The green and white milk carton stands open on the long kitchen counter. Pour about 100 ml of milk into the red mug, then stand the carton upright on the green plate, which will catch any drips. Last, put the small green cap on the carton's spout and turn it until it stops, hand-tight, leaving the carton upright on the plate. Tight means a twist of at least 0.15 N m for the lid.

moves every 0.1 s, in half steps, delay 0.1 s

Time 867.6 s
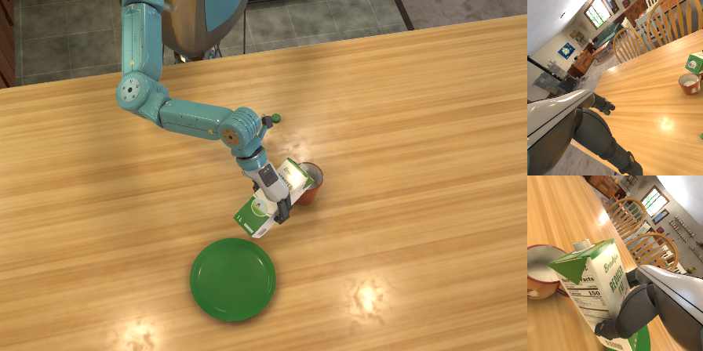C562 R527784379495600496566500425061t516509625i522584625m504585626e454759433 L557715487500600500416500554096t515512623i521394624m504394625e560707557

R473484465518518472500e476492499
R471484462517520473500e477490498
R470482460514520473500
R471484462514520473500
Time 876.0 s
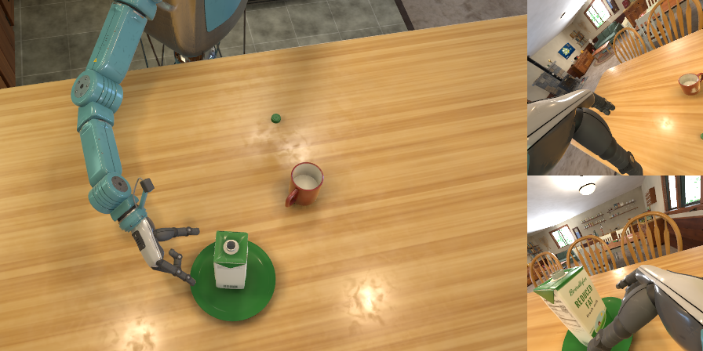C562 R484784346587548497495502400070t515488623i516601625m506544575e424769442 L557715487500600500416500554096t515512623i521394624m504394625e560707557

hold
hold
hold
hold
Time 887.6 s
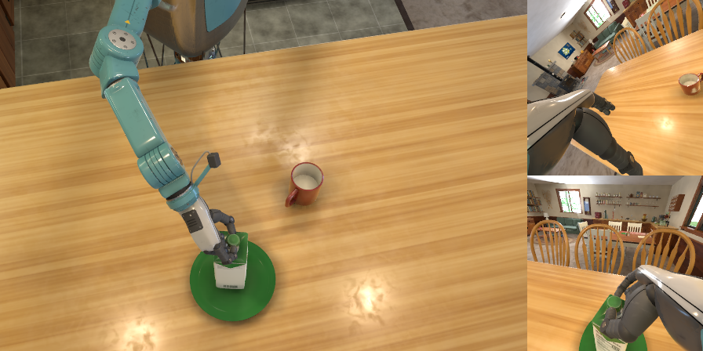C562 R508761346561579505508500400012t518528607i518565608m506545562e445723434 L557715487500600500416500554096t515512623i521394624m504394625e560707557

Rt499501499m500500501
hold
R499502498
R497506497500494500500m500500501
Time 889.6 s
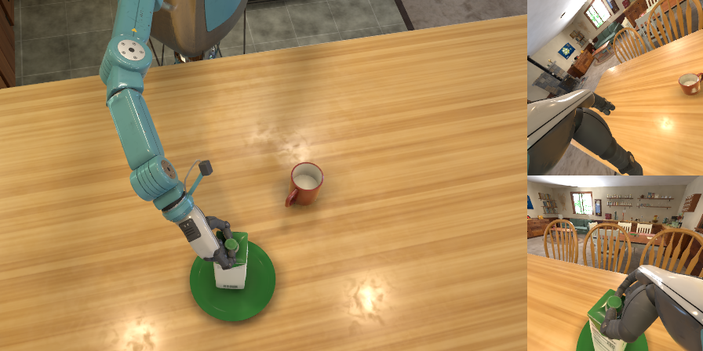C562 R506765345561579511518500402013t517527607i517565608m506545564e449729432 L557715487500600500416500554096t515512623i521394624m504394625e560707557

R499498498t500503498i501494497
Rm500500499
R502498499
hold
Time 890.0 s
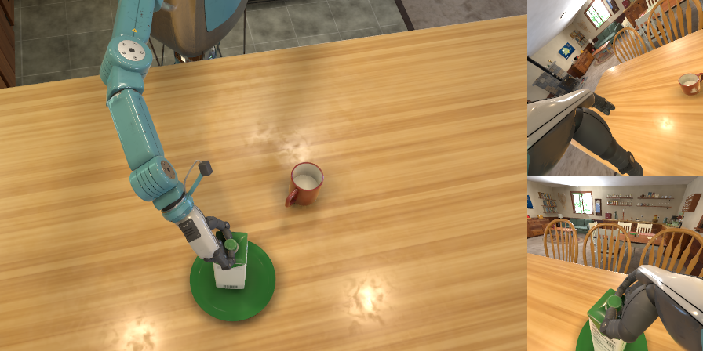C562 R506765345560579511518500402012t518527606i517565608m506545564e449729432 L557715487500600500416500554096t515512623i521394624m504394625e560707557

hold
hold
R500500500
R498502501t500506498i502491496m500500501
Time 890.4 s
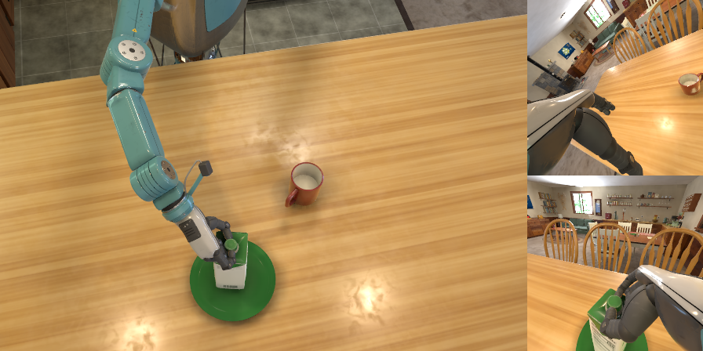C562 R506765345560579511518500402012t518528606i517565608m506545563e449729432 L557715487500600500416500554096t515512623i521394624m504394625e560707557

R498504501t500508497i502489495
R499508498m501500500
R500512500t500509496i502488494m500500499
R500514500t500511495i503486493
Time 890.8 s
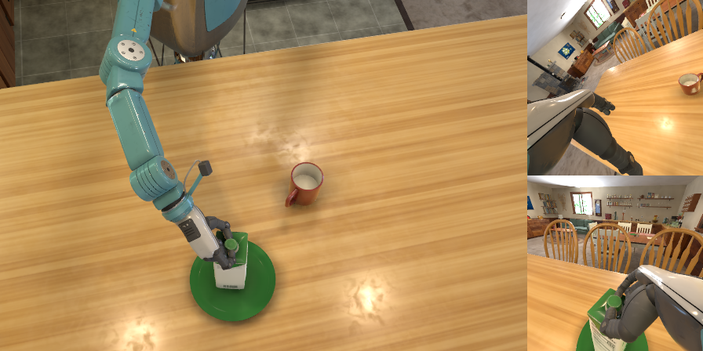C562 R506765345561579511518500402012t518528606i518565608m506545564e449730432 L557715487500600500416500554096t515512623i521394624m504394625e560707557

R499512498501510502500t500513494i503485492
R499512498501520502500t500515493i503483491
R498510501500530503500t500517492i502482490
R498510501500536500500t501519491i503480489
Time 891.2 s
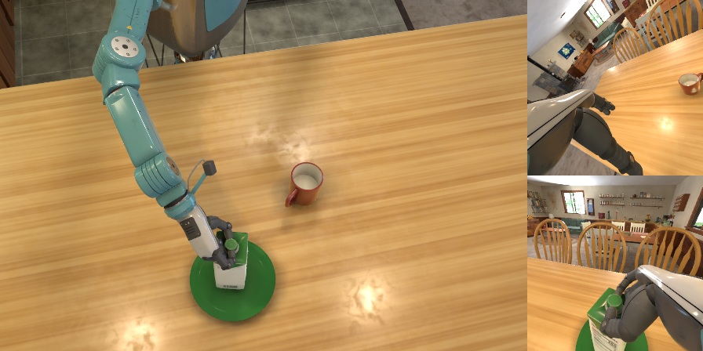C562 R506766345561579505508500400011t518528606i520564607m506545563e446728433 L557715487500600500416500554096t515512623i521394624m504394625e560707557

R500508503500538500500
R501508502500538500500t501518492
R498510501501540502500
R497510503501540502500
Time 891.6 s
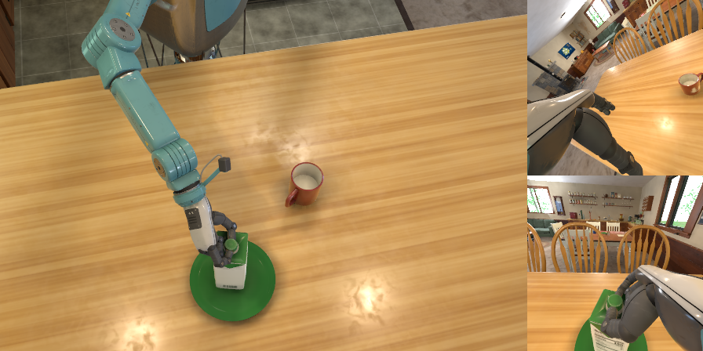C562 R507766345561579488482499402011t517529606i518564607m506545563e444717435 L557715487500600500416500554096t515512623i521394624m504394625e560707557

R497510503501542502500
R497510500501542502500
R498510501501542502500e571476519
R498510501501540502500e551492512
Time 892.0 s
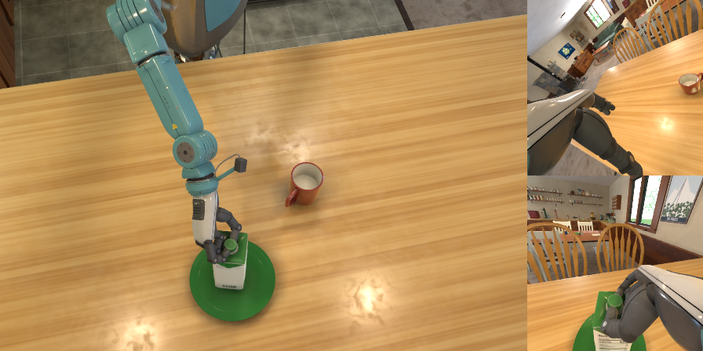C562 R506766345554579471454499411011t517529606i518564607m506545563e458705440 L557715487500600500416500554096t515512623i521394624m504394625e560707557

R498510501500540500500e539502506
R498510501500540500500e533512499
R500510500501542502500e527520498
R501510502503542500500e527526495
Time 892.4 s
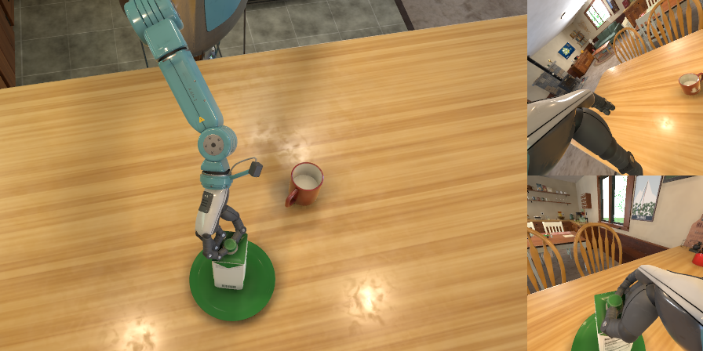C562 R506766344544579457431499427011t517529606i518564607m506545563e466705442 L557715487500600500416500554096t515512623i521394624m504394625e560707557

R501508502502540499500e528532490
R500508500500540500500e529540489
R500508500500540500500e534546490
R501508502500540500500e539554491
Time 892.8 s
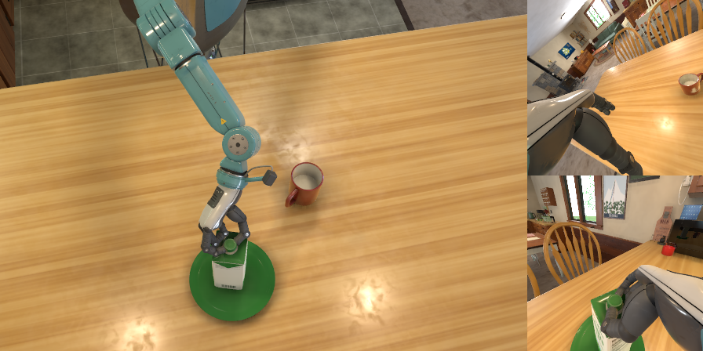C562 R505766344530579446413499450011t517529606i518564607m506545563e472711441 L557715487500600500416500554096t515512623i521394624m504394625e560707557

R500508500500538500500e546562493
R503508500500536500500e554580499 Le500502500
R501508502503526500500e543572501
R498510501
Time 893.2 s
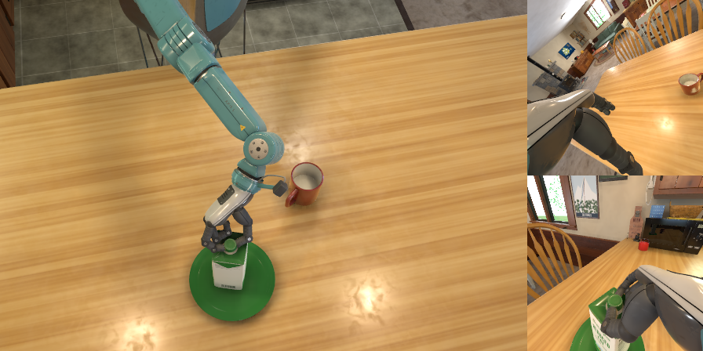C562 R505766344517579441404499471011t517529606i518564607m506545563e481723440 L557715487500600500416500554096t515512623i521394624m504394625e560707557

R497510500500504500500
hold
hold
R502504499t501512495i503487494
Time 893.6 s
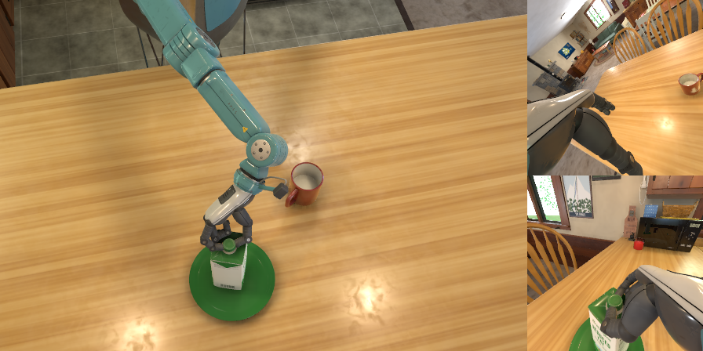C562 R505766344514579440403499477011t518529606i518564607m506545563e483727440 L557715487500600500416500554096t515512623i521394624m504394625e560707557

R502500499t500503499i501497499
R502498499t500499500i500501500
R500498500500498500500t499498500i499501500
R500494500500494500500t499497500i499501499
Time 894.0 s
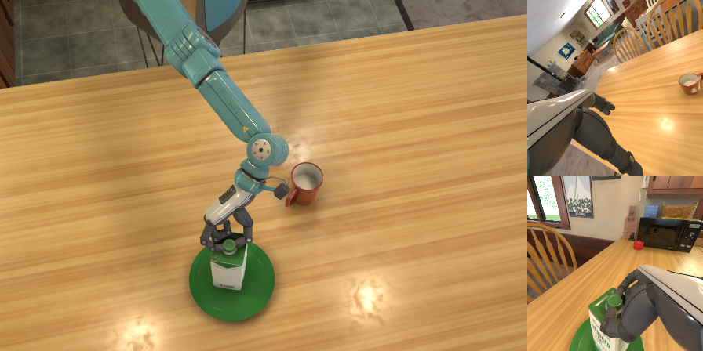C562 R505766344514579440403499477013t518528607i518566608m506545563e483728440 L557715487500600500416500554096t515512623i521394624m504394625e560707557

R499490498500486500500t499497500i499502499
R497490497500470500500t499493500i499507500m500499503
R499494498500454500500i499507500m500499507
R497498500502444499500t499497500m500498507
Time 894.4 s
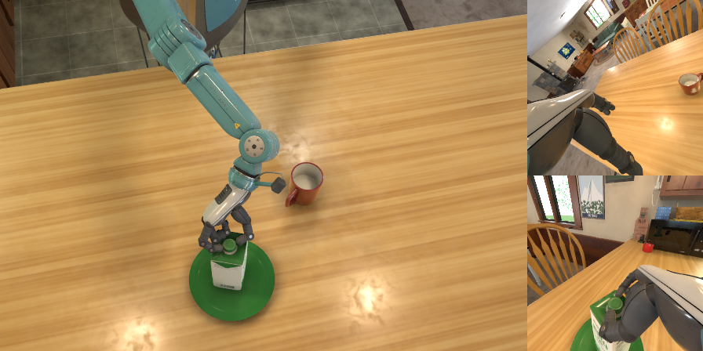C562 R505764344522579443408499462020t517522607i517570607m506544564e476720439 L557715487500600500416500554096t515512623i521394624m504394625e560707557

R499498498502436499500i500502500m500499507
R499498498502432499500t500501500m500500505
R499500498502432499500
R499500498500432500500
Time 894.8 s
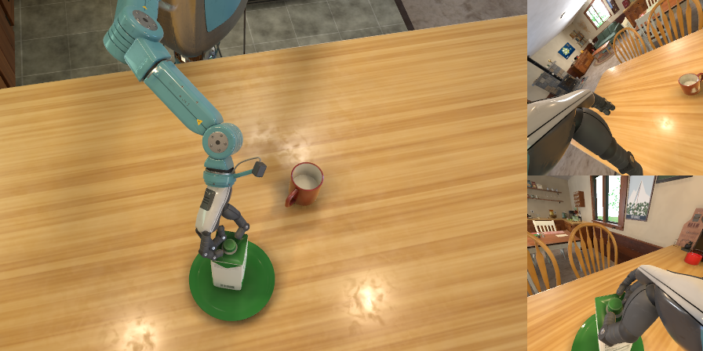C562 R506764345546579460434500425023t516521607i517573607m506543573e455713437 L557715487500600500416500554096t515512623i521394624m504394625e560707557

R500502497500432500500
R499502496502436499500m500500501
R498500494500442497500
R499500496499446498500
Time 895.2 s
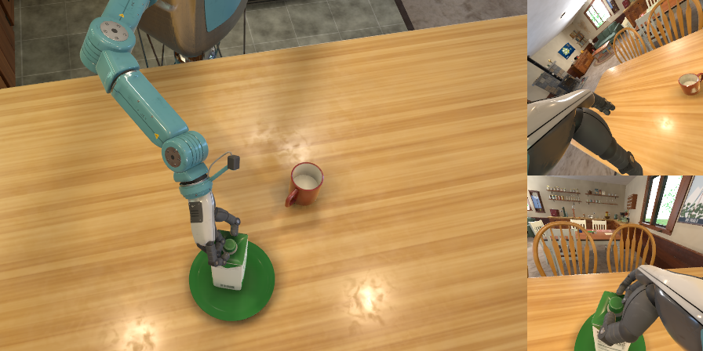C562 R506764345558580483471500404023t516521607i517573607m506543574e441719435 L557715487500600500416500554096t515512623i521394624m504394625e560707557

R497502497500448500500
R499502496500450500500
R500502497499458498500
R504502502497476500500
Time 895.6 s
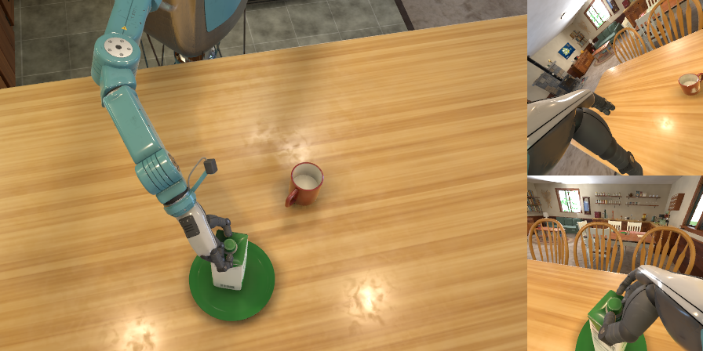C562 R506765345561579507511500401023t516521607i517573607m506543574e444728433 L557715487500600500416500554096t515512623i521394624m504394625e560707557

hold
R498500501500498500500
hold
hold
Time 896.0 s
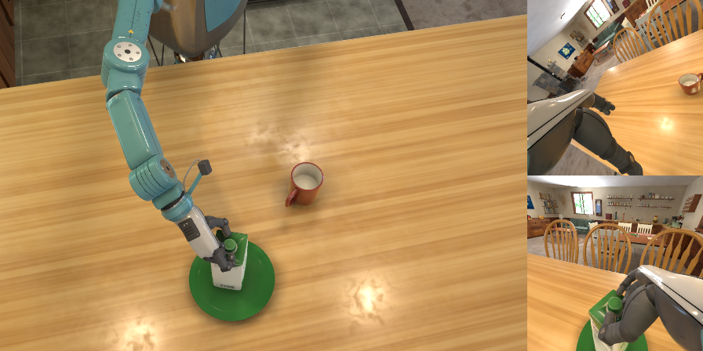C562 R506765345560579511518500402023t516521607i517573607m506543574e448731432 L557715487500600500416500554096t515512623i521394624m504394625e560707557

R503500500
hold
R500500500t501505500i501495501
R498502501
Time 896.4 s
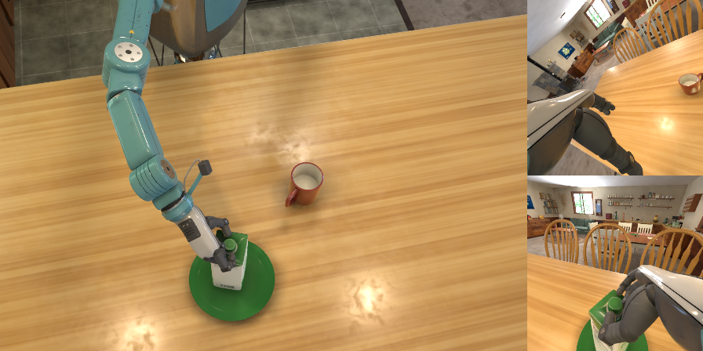C562 R506765345560579511518500402022t516521607i517573607m506543574e449731432 L557715487500600500416500554096t515512623i521394624m504394625e560707557

R497502503i500495500
R497502503500502500500i500495500
Rt500501500i500495500
Rt500501500i500497500
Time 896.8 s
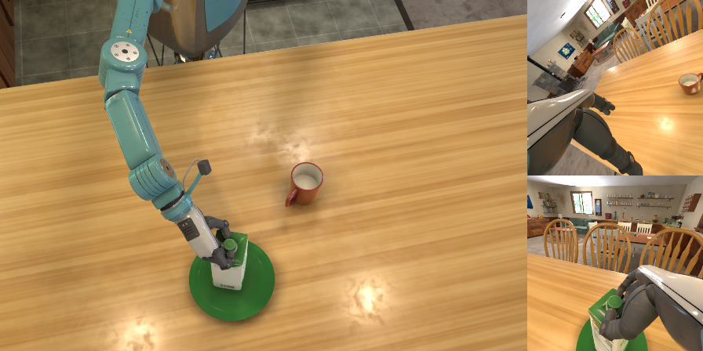C562 R506765346560579511518500402014t517526607i517567608m506543574e447731432 L557715487500600500416500554096t515512623i521394624m504394625e560707557

Rt500503500i500501500
R500502500t500505498i501493497m500500499
R500506500t501513494i503485492m500500497
R500510500t502519491i505479488
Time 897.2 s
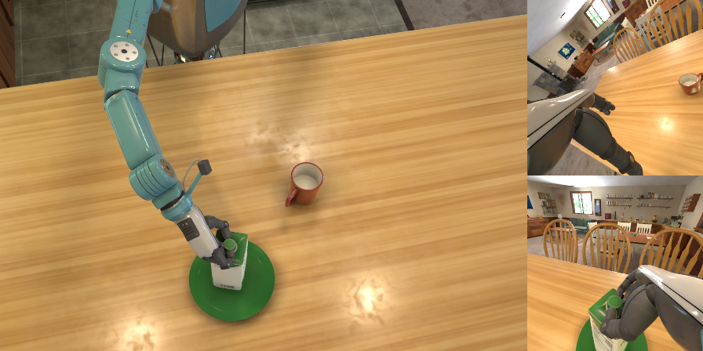C562 R506765346560579511518500402012t517528607i517566608m506543574e447731432 L557715487500600500416500554096t515512623i521394624m504394625e560707557

R500514500m500500497
R500520500t502520491i505479489m500500497
R499522498501502502500i504479489m500500497
R500522500503506503500m500500497
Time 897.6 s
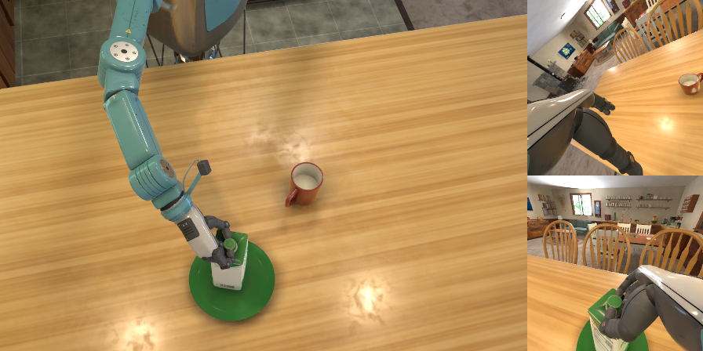C562 R506765346561578510517499402012t519528606i517565607m506543570e447731432 L557715488500600500416500554096t515512623i521394624m504394625e560707557

R500524500503512503500
R500522500501518502500m500500497
R501522502501524502500
R501522502503528503500m500500497
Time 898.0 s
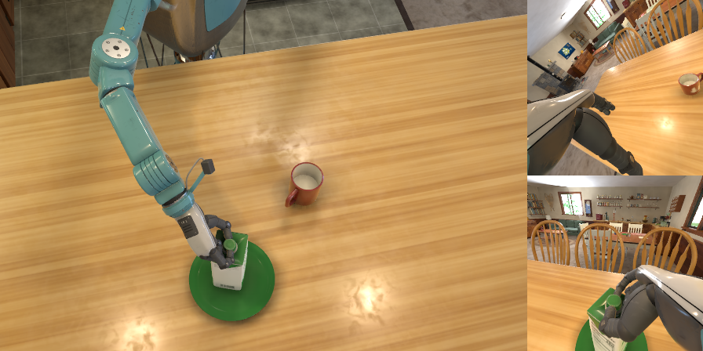C562 R506766345562578503507499400011t520528606i520565608m506543566e443730433 L557715488500600500416500554096t515512623i521394624m504394625e560707557

R501522502503530503500
R501522502501532502500
R501522502501532502500i502479488m500501498
R501522502503532503500
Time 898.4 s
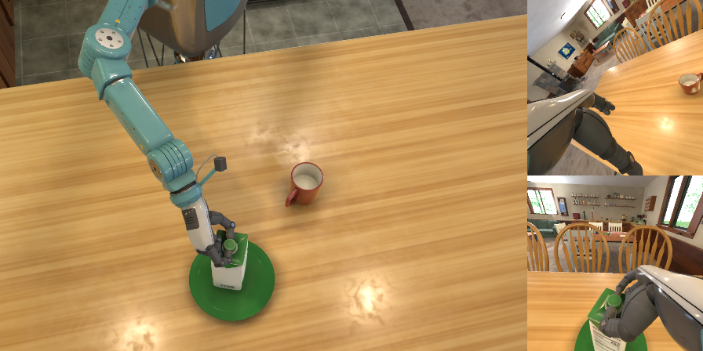C562 R506766345562578492488499401011t519528606i520565608m506543564e439724434 L557715488500600500416500554096t515512623i521394624m504394625e560707557

R501522502503532503500
R500522500503534503500
R500522500503534503500
R500522500501534502500
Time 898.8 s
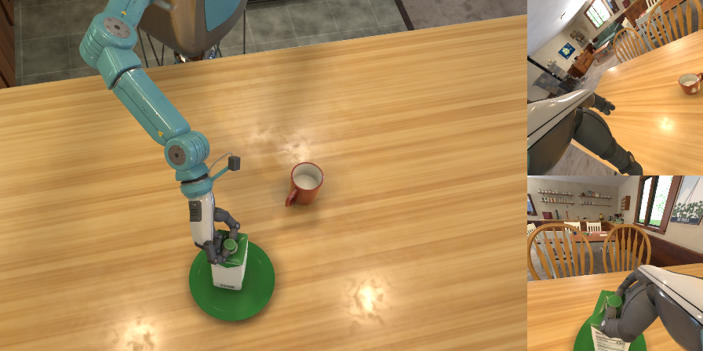C562 R506766345557578476463499407012t519528606i517565607m506544563e442718435 L557715488500600500416500554096t515512623i521394624m504394625e560707557

R500522500501532502500
R500522500501532502500
R500522500504534502500
R500520500504534502500
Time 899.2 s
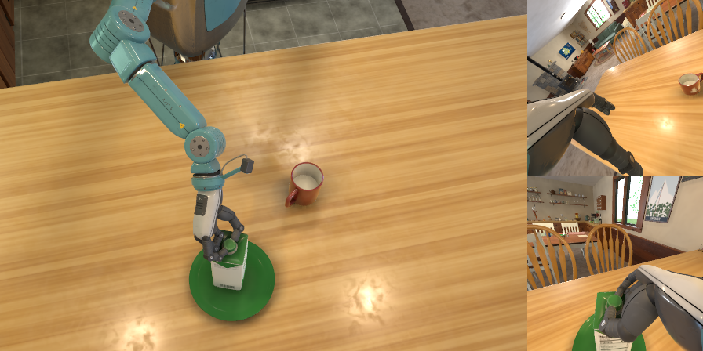C562 R505766345550578463443499418011t519528606i518564607m506544563e449714436 L557715488500600500416500554096t515512623i521394624m504394625e560707557

R500516500501534502500
R500516500500534500500
R500516500501532502500
R500516500501532502500
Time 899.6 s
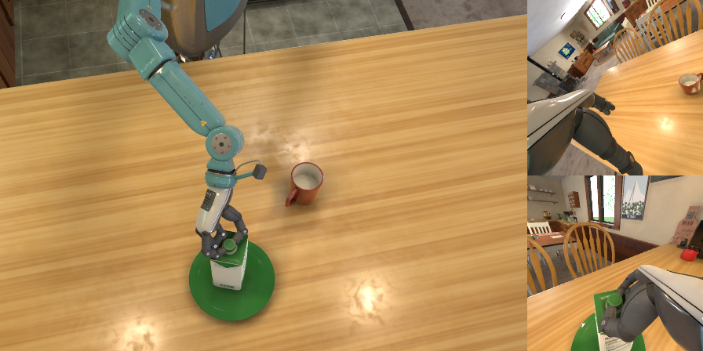C562 R505767345541578453425500434011t520529606i518564607m506544563e457713437 L557715488500600500416500554096t515512623i521394624m504394625e560707557

R500514500501534502500
R500514500501534502500
R500514497501532502500
R499514498500532500500t498519491i504480490m500501500
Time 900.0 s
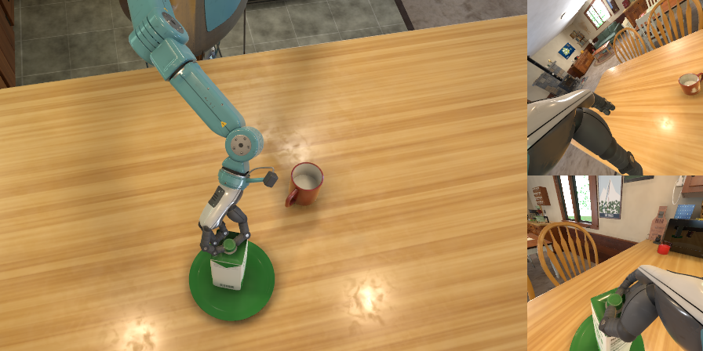C562 R505767345530579446413499451011t520529606i518564607m506544563e467715438 L557715488500600500416500554096t515512623i521394624m504394625e560707557

R500514500500532500500
R500514500501526502500
R500516500503518500500
hold
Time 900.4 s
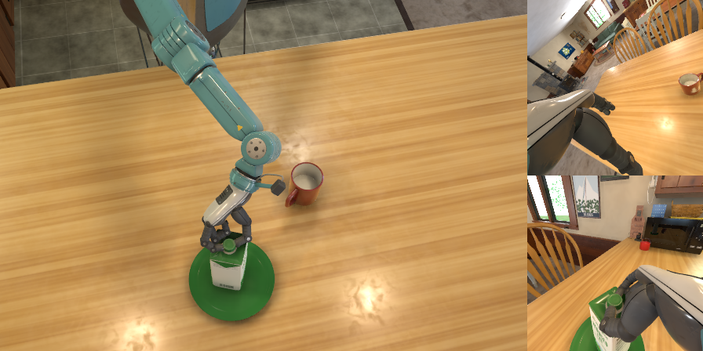C562 R505767345518578441404500471011t519529606i518564607m506545563e478722439 L557715488500600500416500554096t515512623i521394624m504394625e560707557

R499516498501504502500
hold
hold
R499508498t499515494i503484492
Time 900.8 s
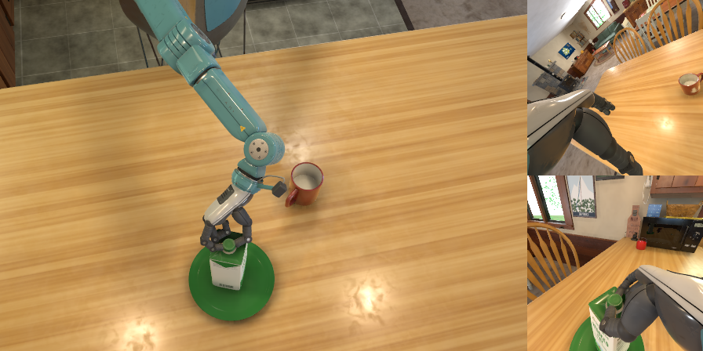C562 R505767345516579440404500474011t519529606i518564607m506545563e480724439 L557715488500600500416500554096t515512623i521394624m504394625e560707557

R499500498t499506498i501493498
Rt500499500i500499500
R500498500500498500500i500501500
R500494500500494500500t500498500i500501500
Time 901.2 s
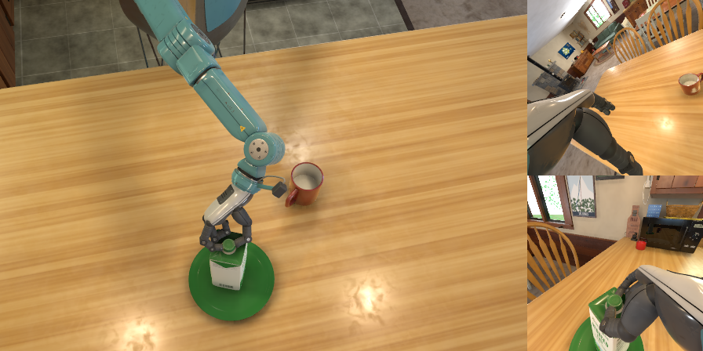C562 R504766345516579441403500474012t519528606i517565608m506545563e480724439 L557715487500600500416500554096t515512623i521394624m504394625e560707557

R500490497500486500500t500497500i500502499
R497488497500466500500t499495499i499505499m500500501
R496492498500446500500t498492500i499508499m500499505
R496498501500436500500t498496500i499506500m500498507
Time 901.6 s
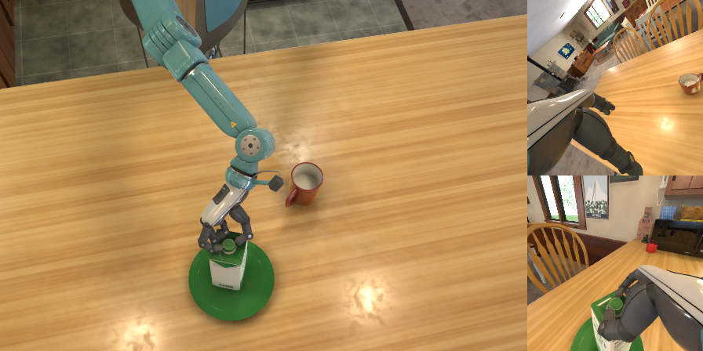C562 R505764344526579444410499457019t519523606i517569607m506545563e473718439 L557715487500600500416500554096t515512623i521394624m504394625e560707557

R499500498502434499500m500498508e402474495
R502500499502434499500t499501500m500500506
R499498498500434500500i500499500m500500504
R499500498500434500500m500500503
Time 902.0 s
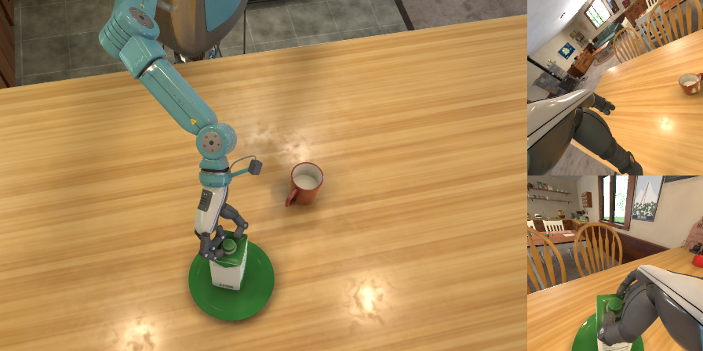C562 R505764345546579460435500424023t517520606i516574607m506543571e453712437 L557715487500600500416500554096t515512623i521394624m504394625e560707557

R499502496502434499500
R499502496502438499500
R499502496499444498500
R497502497499446498500
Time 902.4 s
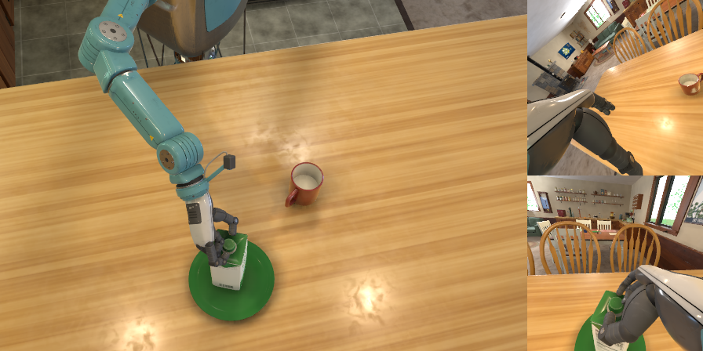C562 R506764345560579489481500402022t517521606i517573607m506543574e441719435 L557715487500600500416500554096t515512623i521394624m504394625e560707557

R496502495500446500500
R497502497500450500500
R503502500499468498500
hold
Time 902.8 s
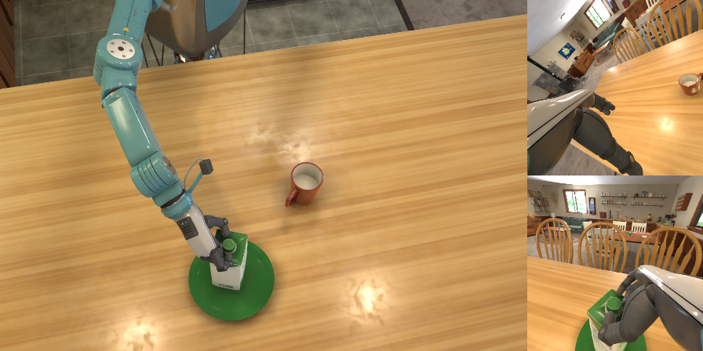C562 R505765345560579510516500401022t517521606i517573607m506543574e445729432 L557715487500600500416500554096t515512623i521394624m504394625e560707557

hold
hold
hold
hold
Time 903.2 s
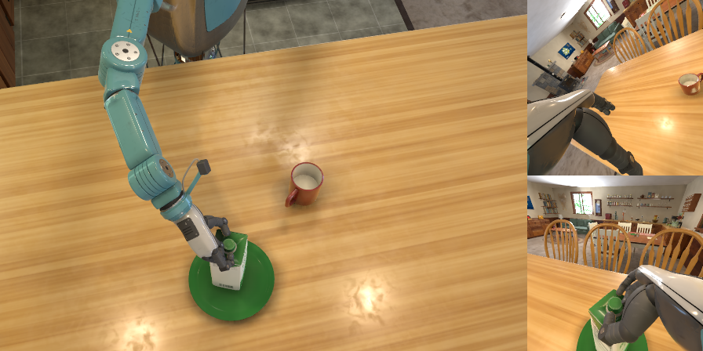C562 R506765346561579511518500402022t517521606i517573607m506543574e447730432 L557715487500600500416500554096t515512623i521394624m504394625e560707557

R498502501t500504500i500497500
R498504501498500501500t500505500i500495500
hold
Ri501495500
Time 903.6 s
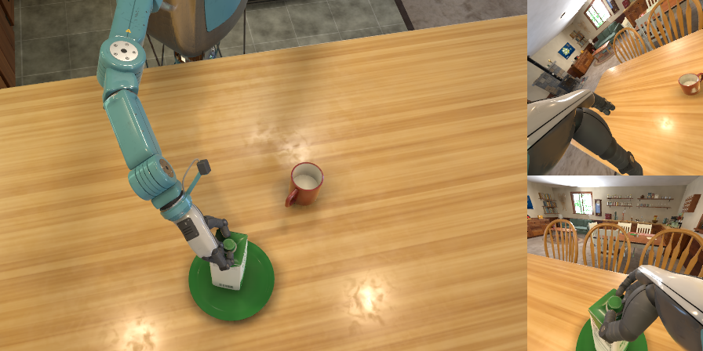C562 R506765346560579510518499402017t517524606i517569607m506543574e446730432 L557715487500600500416500554096t515512623i521394624m504394625e560707557

Rt501502500i501496500
Ri501496500
Rt501503500i500501500
R500500500t500502499i500497499m500500499
